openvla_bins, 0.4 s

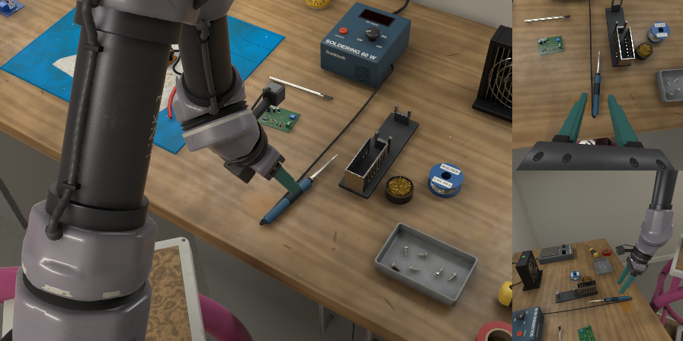R 38 12 1051, 37 33 87, 71 51 -49, 39. Camera 1763, -8 -63 -77

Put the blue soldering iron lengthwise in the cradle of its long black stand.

128 130 130 125 124 126 124
